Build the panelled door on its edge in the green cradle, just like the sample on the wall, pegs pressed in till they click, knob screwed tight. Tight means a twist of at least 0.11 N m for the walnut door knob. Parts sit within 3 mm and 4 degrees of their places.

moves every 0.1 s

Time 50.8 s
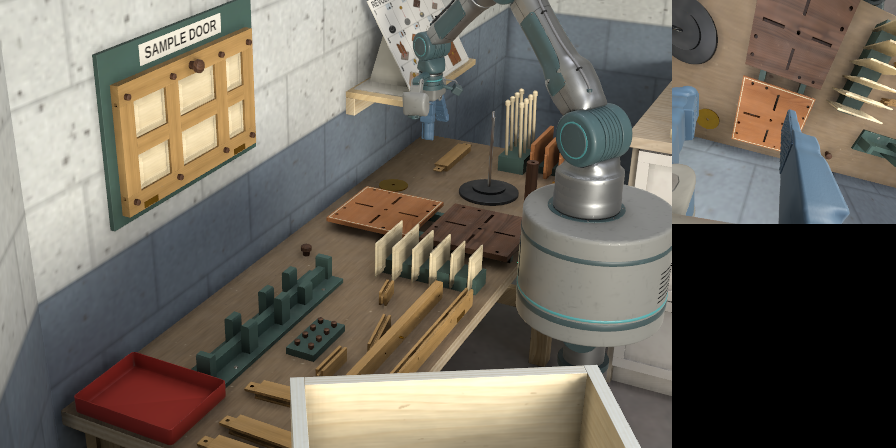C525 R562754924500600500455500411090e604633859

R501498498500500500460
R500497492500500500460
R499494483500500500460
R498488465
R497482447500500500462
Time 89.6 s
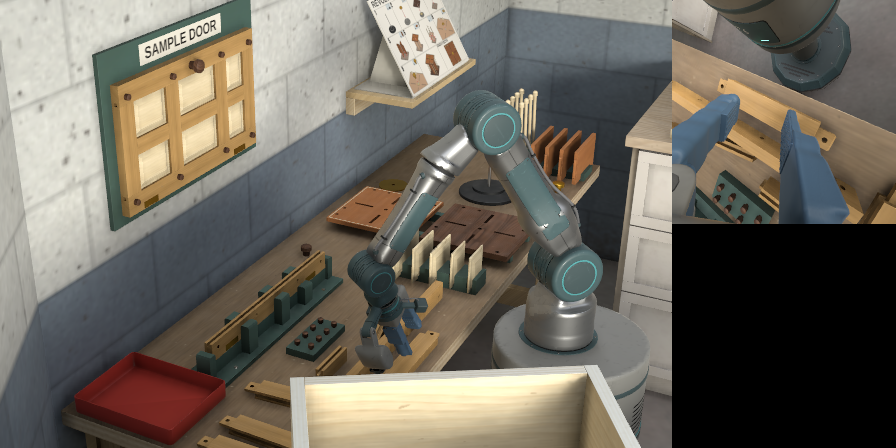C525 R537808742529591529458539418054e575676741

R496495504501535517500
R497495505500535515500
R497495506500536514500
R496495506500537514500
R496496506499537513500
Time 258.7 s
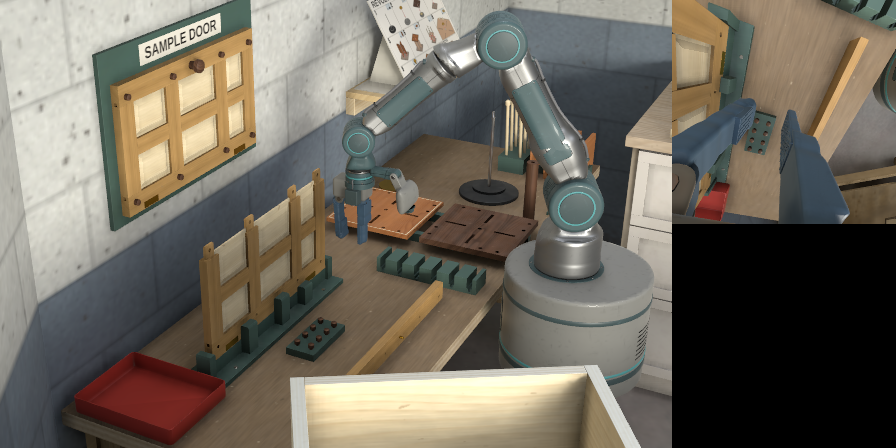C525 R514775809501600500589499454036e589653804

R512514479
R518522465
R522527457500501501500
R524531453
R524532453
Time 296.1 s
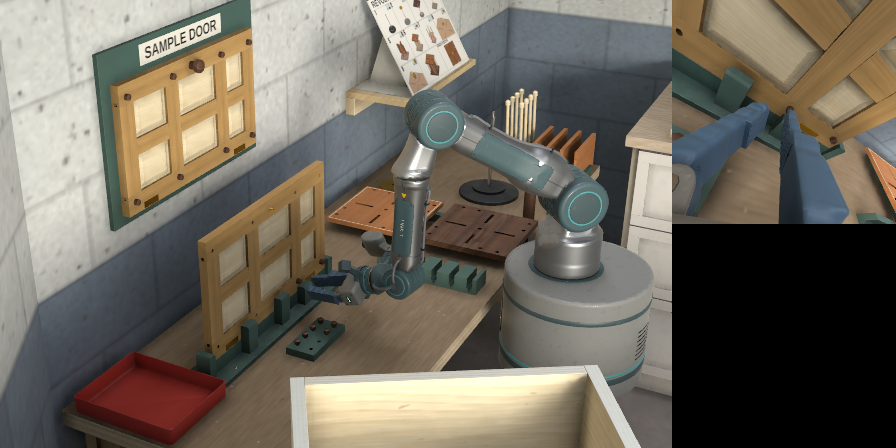C525 R487801808423536553541465584021e555685778

R507492481486509477500
R506495481487509479500
R506496481487508480500
R506497482488508481500
R507498482489508482500
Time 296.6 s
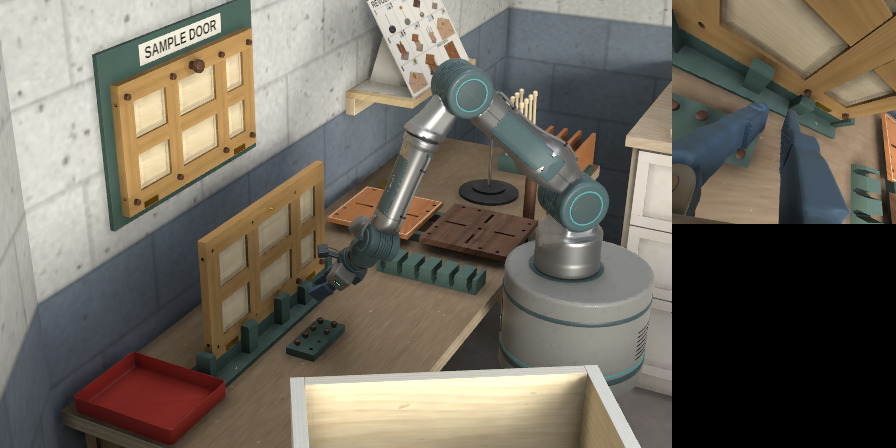C525 R489799798452572550542469585021e567671780

R507501482489507482500
R507503482488507481500
R507504483488508480500
R508507482488509479500
R509511481487509478500
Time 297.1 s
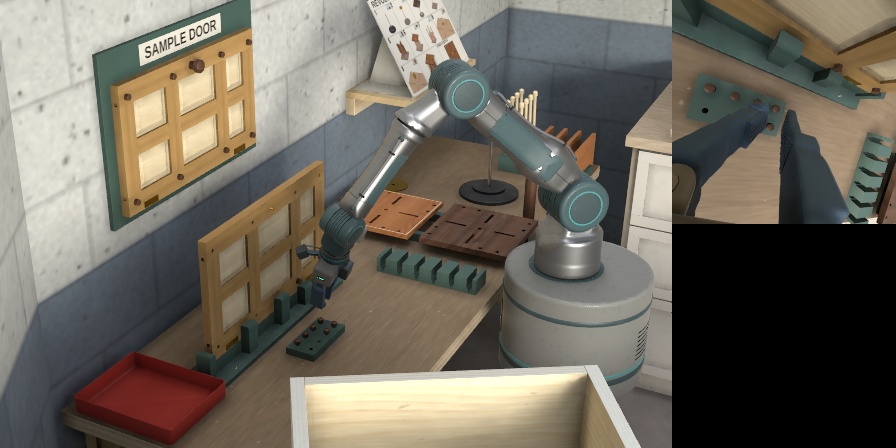C525 R492801787486592537544472586021e565673781

R509514482487508479500
R508516485489507482500
R507515492494505489500
R504513499
R503507501
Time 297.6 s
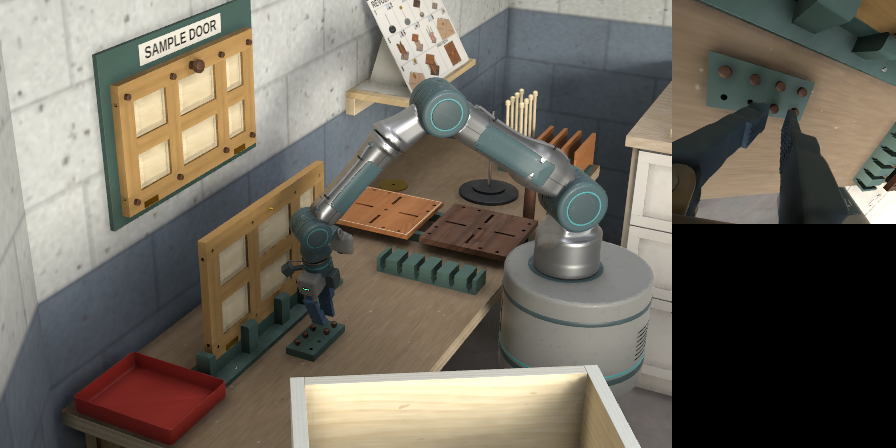C525 R494809781512597523546474585021e556683782

hold
hold
hold
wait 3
R501504501
R501509502
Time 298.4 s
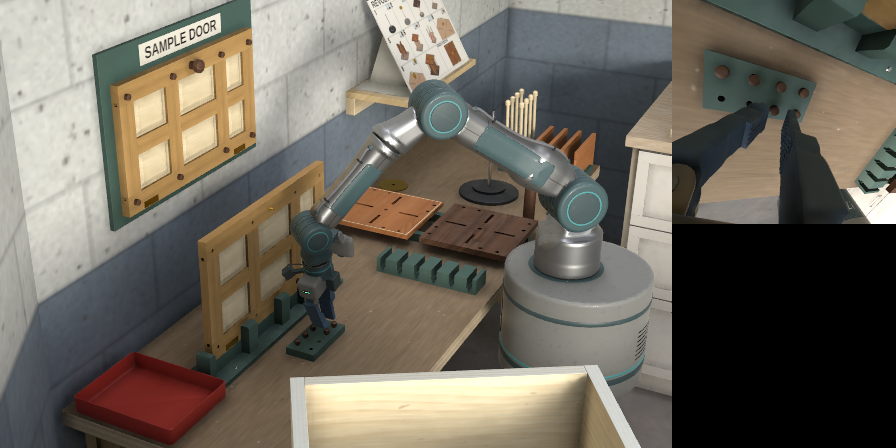C525 R495811781513597523546474585021e555684782

R501514502
R502515502499500500500
R502514501
R501511500
R501508499
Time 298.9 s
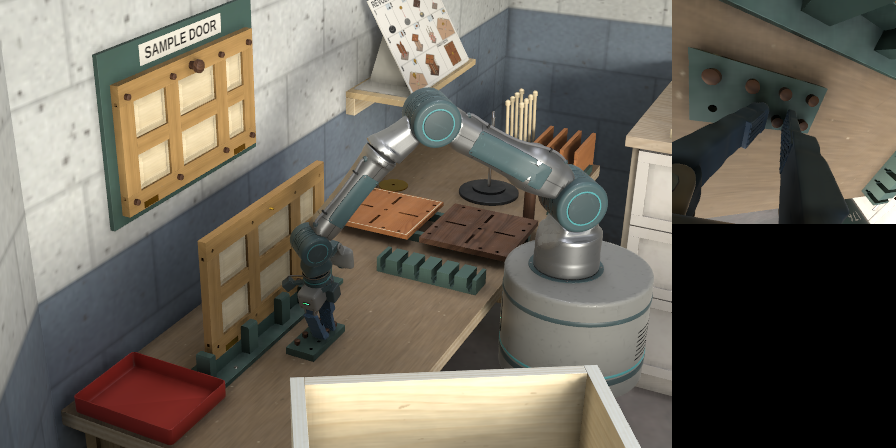C525 R495819781513597522546474585021e552688782

R501506499
hold
R501502500
R501502500500500500490
hold
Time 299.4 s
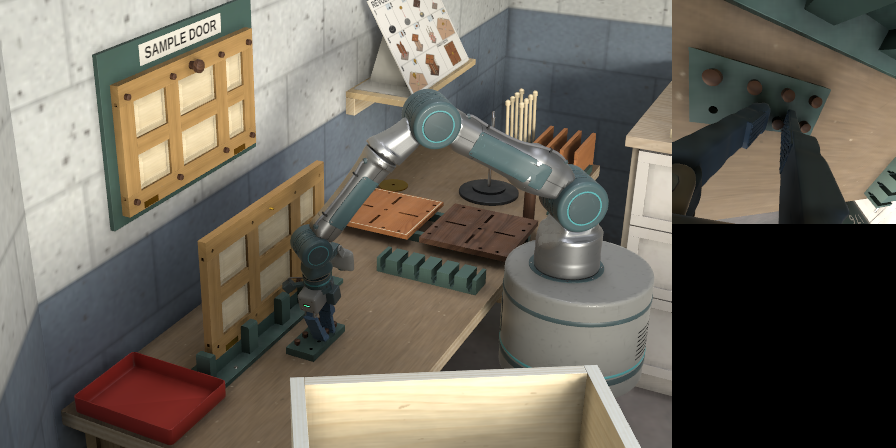C525 R495820781512597522546475585019e551689782

hold
hold
hold
hold
hold
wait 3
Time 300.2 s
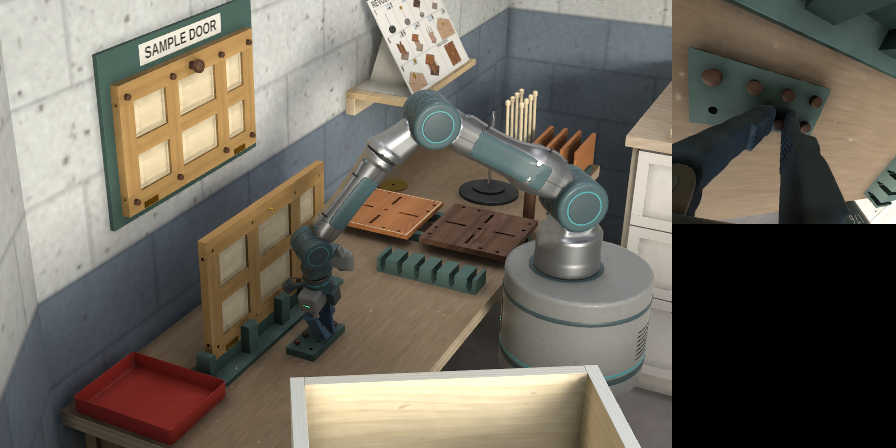C525 R495820781512597522546474585012e551689782

R501501501500500500497
R501501501500500500497
R501501501500500500505
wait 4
R501497501
R501491501
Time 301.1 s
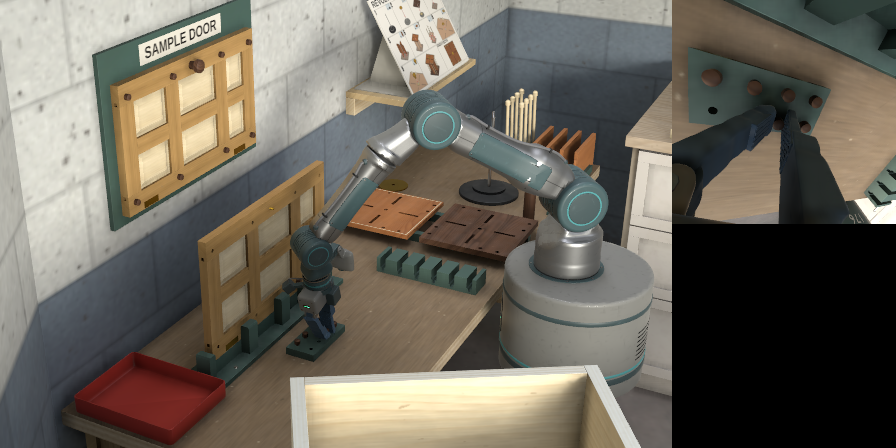C525 R495820781512597523546474585012e551689781

R500480500501500502500
R498472500503499506500
R492473500508498513500
R486479500512497520500
R483483498514496524500
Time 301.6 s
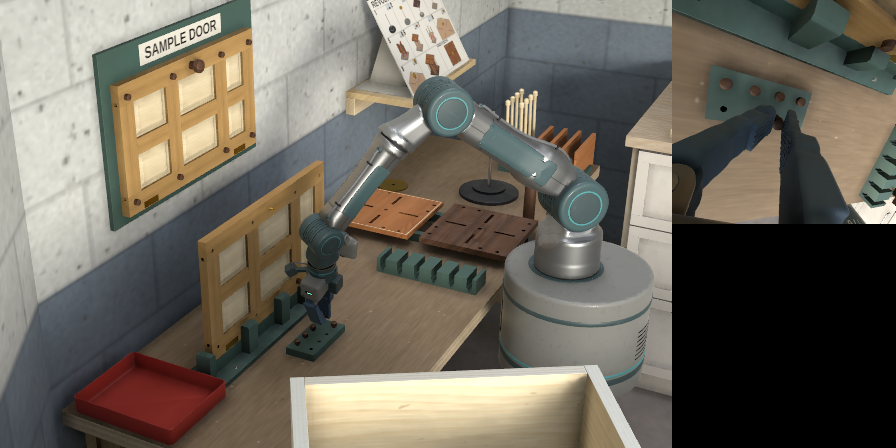C525 R491809781496594532548474583012e559680779

R481484496514495526500
R480485496514496525500
R479487496514496525500
R478490496515496526500
R477492494516495527500
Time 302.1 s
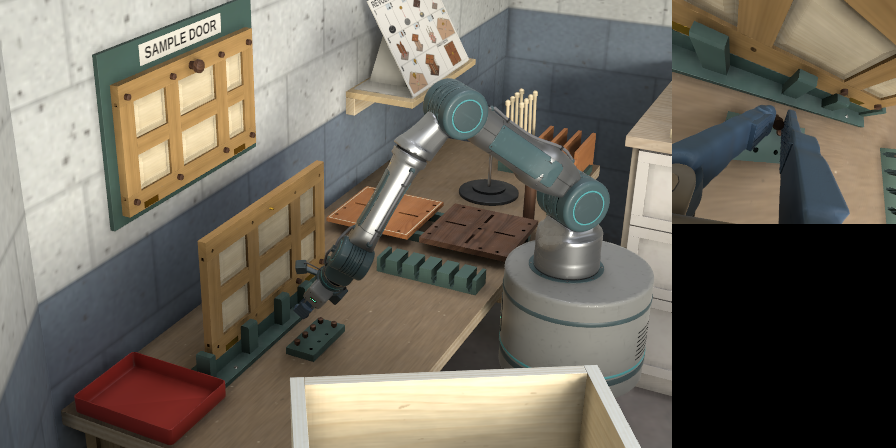C525 R480802779455572552554475580012e563680769

R475494493517495529500
R474497493517495531500
R475502493518494533500
R477505493518494532500
R479507497514495525500
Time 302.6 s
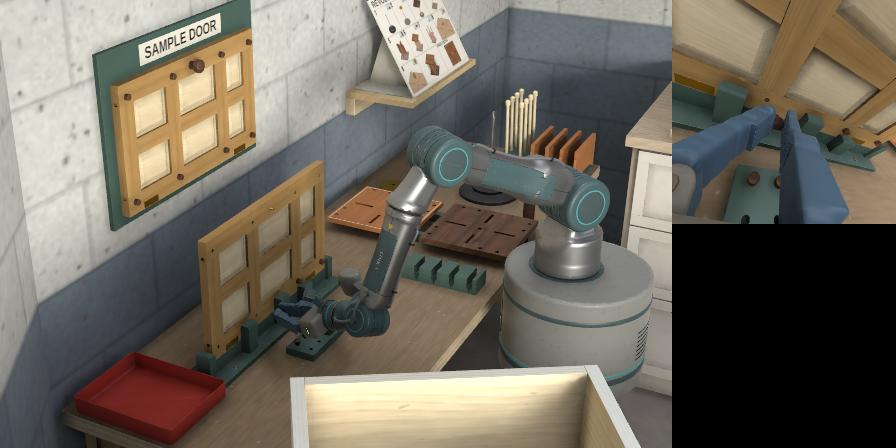C525 R467802776425521562559481578012e553704756

R481506502509496516500
R486504506
R490502506
R495500504
hold
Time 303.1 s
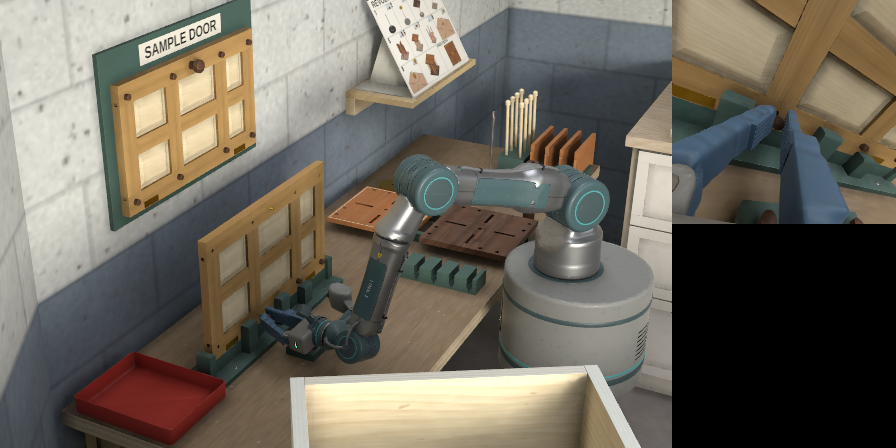C525 R459805778421505560559483579012e548716757

hold
hold
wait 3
R499498501500501501500
R496497503
R494498504500500501500
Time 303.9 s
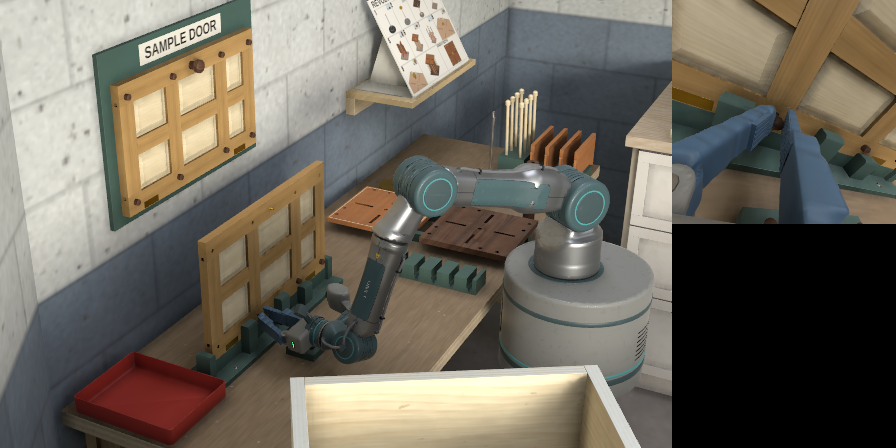C525 R458805778421505561560483578012e547717757

R494499504
R495500504
R496500504
R497500503
hold
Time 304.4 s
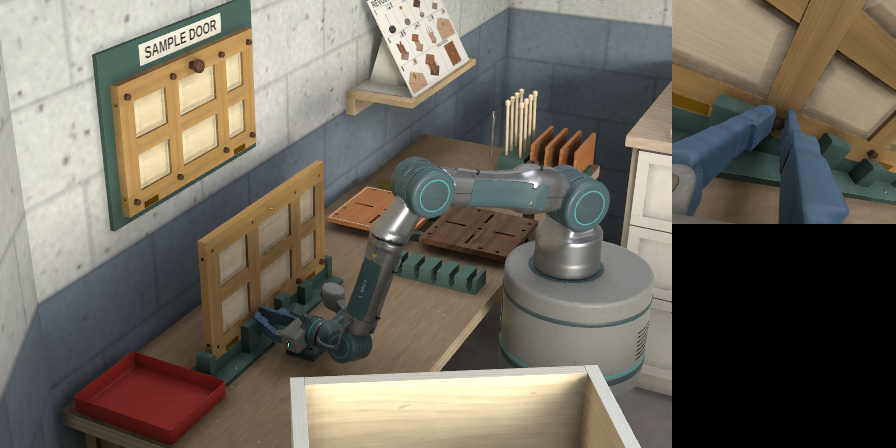C525 R456805780421504561559484579012e546718759

hold
R502499500500500500510
R503499499500500500506
R504499499
hold
hold
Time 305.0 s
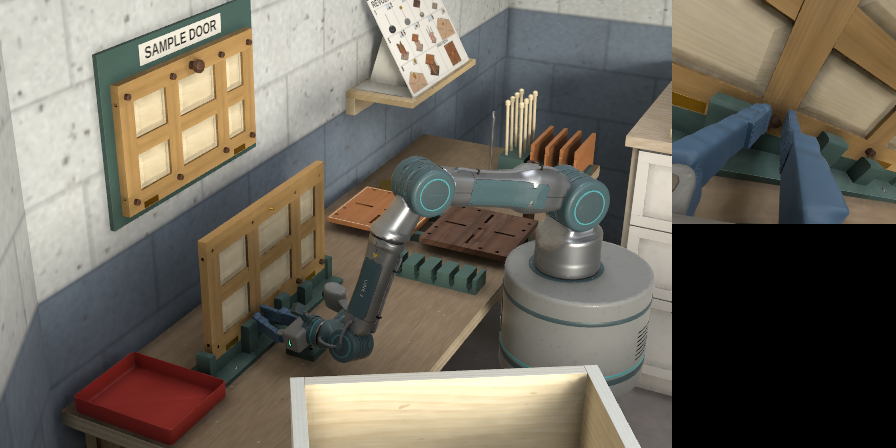C525 R456805780421504561560484579017e546718759

hold
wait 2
R504499496
R508498494501499500489
R511498491500498500500
R509499491499495499500
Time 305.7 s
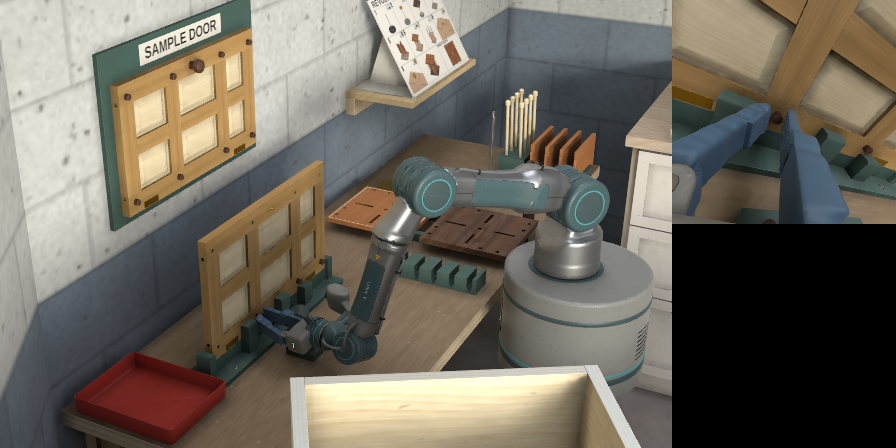C525 R459805778420504560559484579018e547717757

R503499491499490497500
R498499492498487497500
R494500497498490498500
R493500503
R492499504
